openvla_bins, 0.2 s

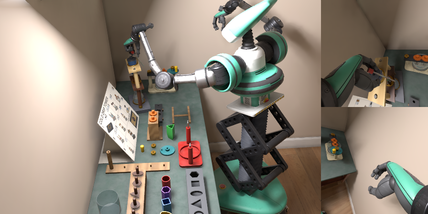R 384 -508 2238, 8 84 54, -64 -37 68, 29, tips 15 25 124, 24 69 125, 6 69 125, -10 41 66, -22 39 59. L -152 -321 2086, 13 80 58, 68 35 -64, 28, tips 15 -26 124, 24 -69 125, 6 -69 125, -10 -41 62, -22 -40 56. Base. Camera 1226, -8 -84 -54

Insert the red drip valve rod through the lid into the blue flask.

128 128 128 128 128 128 77 128 128 128 128 128 128 128 128 128 128 128 128 128 128 128 128 128 128 128 128 128 83 128 128 128 128 130 128 128 129 127 128 128 129 128 128 128 128 128 128
